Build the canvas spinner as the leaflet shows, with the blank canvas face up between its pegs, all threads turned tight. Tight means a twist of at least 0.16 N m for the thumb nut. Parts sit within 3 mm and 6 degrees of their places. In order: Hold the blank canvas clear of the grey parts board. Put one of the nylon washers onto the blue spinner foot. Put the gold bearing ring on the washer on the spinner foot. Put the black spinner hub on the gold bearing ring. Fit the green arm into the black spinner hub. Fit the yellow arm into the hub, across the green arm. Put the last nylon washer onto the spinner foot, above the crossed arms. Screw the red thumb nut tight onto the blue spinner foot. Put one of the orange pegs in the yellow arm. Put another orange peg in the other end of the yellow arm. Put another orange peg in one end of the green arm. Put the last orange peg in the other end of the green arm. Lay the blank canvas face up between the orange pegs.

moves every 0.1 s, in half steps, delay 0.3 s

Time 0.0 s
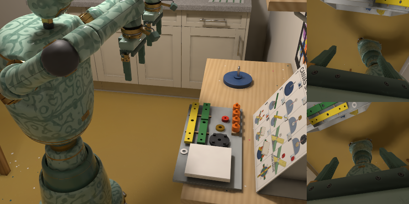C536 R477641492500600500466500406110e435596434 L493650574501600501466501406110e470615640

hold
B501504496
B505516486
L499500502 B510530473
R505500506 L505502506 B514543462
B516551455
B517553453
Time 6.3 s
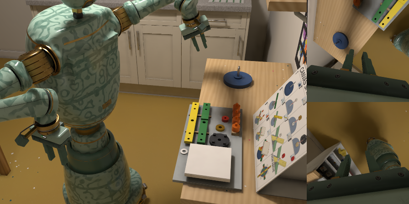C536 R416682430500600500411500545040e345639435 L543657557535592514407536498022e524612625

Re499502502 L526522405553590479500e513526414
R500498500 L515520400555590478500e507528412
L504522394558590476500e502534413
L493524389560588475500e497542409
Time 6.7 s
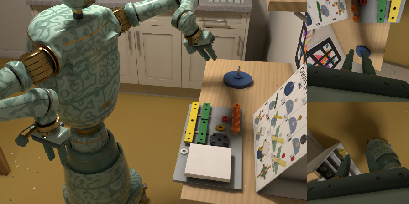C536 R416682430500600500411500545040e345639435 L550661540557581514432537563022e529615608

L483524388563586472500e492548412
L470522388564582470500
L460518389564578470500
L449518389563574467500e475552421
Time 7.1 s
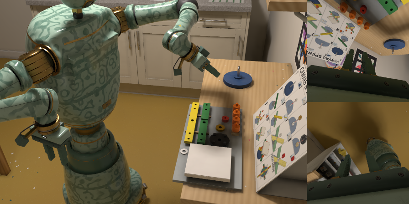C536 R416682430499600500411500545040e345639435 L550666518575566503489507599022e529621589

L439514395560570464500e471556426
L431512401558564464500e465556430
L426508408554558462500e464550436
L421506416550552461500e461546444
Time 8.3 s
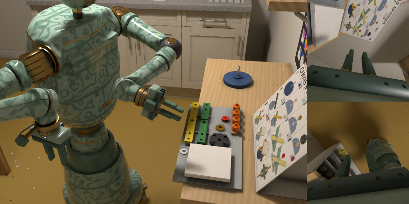C536 R416682430499600500411500545040e345639435 L512671466586525456535407514022e509649549

L467492485512510483500e483512488
L476494490508506488500e488508492
L485496495504504495500e493504496
hold
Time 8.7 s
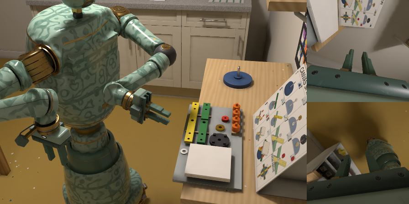C536 R416682430500600500411500545040e345639435 L501669460583518448518402496022e503653544

hold
L502500501500500500500
hold
L502504501
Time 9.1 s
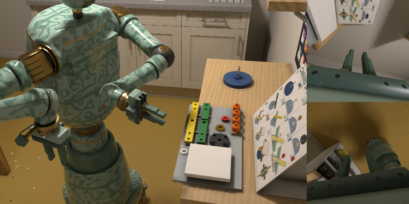C536 R416682430500600500411500545040e345639435 L497669459583515446513401492022e501654543

L509532497
R500500500 L520564490
L528590484
L531600482
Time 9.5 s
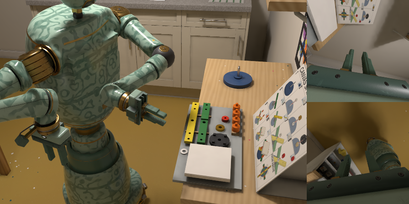C536 R416682430500600500411500545040e345639435 L498670459583515446512401492022e501654543

L530602484500500500500
L528596484
L525584487
L520568490
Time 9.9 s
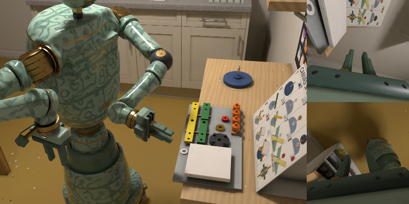C536 R416682430500600500411500545040e345639435 L503688455583514446512401492022e499658543

L510538495
hold
hold
hold
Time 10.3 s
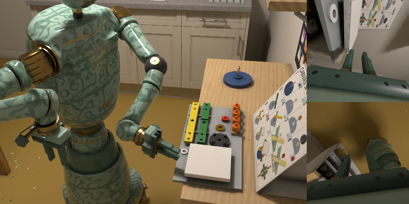C536 R416682430500600500411500545040e345639435 L508703453583514446512401492022e493664541

L504514495497500501500e491516501
L506530487497502503500e482530503
L508536482497504503500e478532504
L512530481497504503500e477524501
L519520481
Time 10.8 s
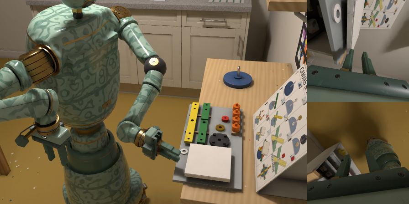C536 R416682430500600500411500545040e345639435 L508706452583515446513401492022e492666541

L526508479
L528502479e483502493
L524498478498502499500e480522502
L512496487494502494500e467552517
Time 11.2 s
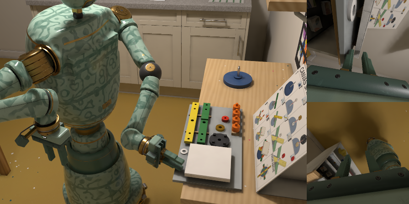C536 R416682430500600500411500545040e345639435 L510712448581515444514401494022e487671541

L503496499493502489500e463560524
L500498506495500490500
L501498504497500495500
hold
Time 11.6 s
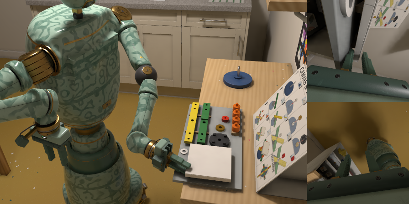C536 R416682430500600500411500545040e345639435 L516713443581513443513401495022e482675541

hold
hold
hold
hold
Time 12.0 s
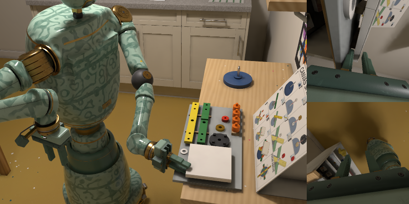C536 R416682430500600500411500545040e345639435 L516713444582509443509400497022e479680543

L499498502
hold
hold
hold
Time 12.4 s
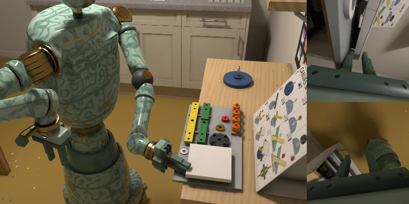C536 R416682430500600500411500545040e345639435 L516713444582509443509400497022e479680543

L501498503
L503498505 B501498500
L503498511 B501496500
L502500513 B502493500
L503500518 B503491500
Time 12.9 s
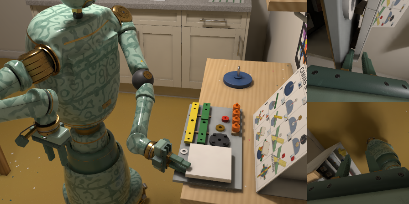C536 R416682430500600500411500545040e345639435 L516712444582509443509400497022e479680543

L504500522 B504490500
L506500527e524522531 B505488500
L506500529 B505487499
L507500530 B505486499
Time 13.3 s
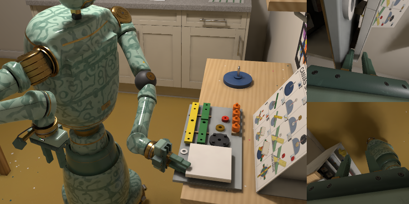C536 R415682427500600500411500545040e345639432 L516712444582509443509400498022e482682543

L507500532 B505485500
L506500533500500500500 B506484500
L506500533 B506485500
L507500532 B505485499
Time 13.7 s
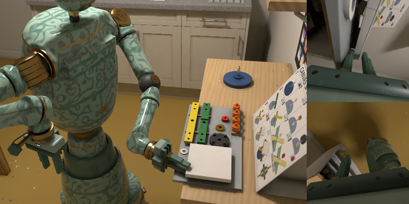C536 R414682421500600500411500546040e343639427 L516712444582509443509400498022e486686544

L507500530 B505486500
R499498502 L506498529 B505487500
L505498525 B504489500
L506500521 B503490500
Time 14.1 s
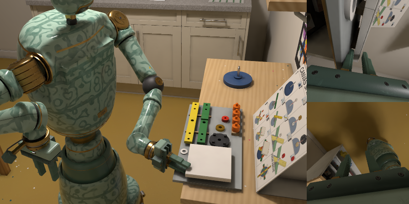C536 R412682415500600500411500546040e342639420 L516712444582509443509400498022e489689545

L503498518 B503492500
L503498511 B502494500
L502500507
hold
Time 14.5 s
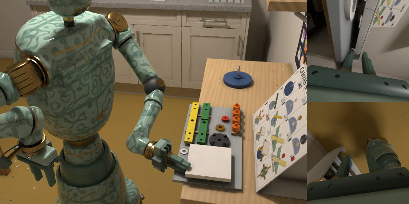C536 R411682410500600500411500546040e341639415 L516712445582509443509400498022e491690544

hold
hold
hold
L500498500499488497500
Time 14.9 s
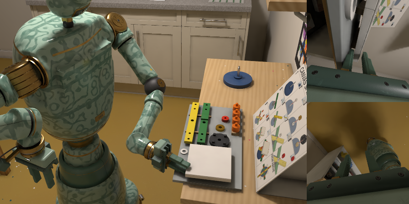C536 R411682409500600500411500546040e340639414 L516712445582509443509400498022e491691544

L501496498496478492500
L497496497494472492500
L496496499496474492500
L497496501497484495500
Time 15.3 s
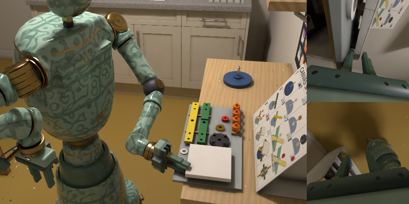C536 R411682409500600500411500546040e340639414 L516712445585507447508400499022e490691543

hold
L500498500500498500500
L500498500500498500485
L498498499500500500500
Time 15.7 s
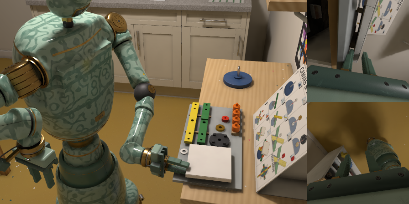C536 R411682409500600500411500546040e340639414 L516712444592502460503400502022e481691536

hold
hold
hold
hold
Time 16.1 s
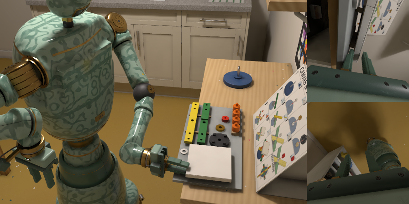C536 R411682409500600500411500546040e340639414 L516712444592502461503400502022e480691535

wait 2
L499474502
L499446504
L502420513
L508410528501504498500
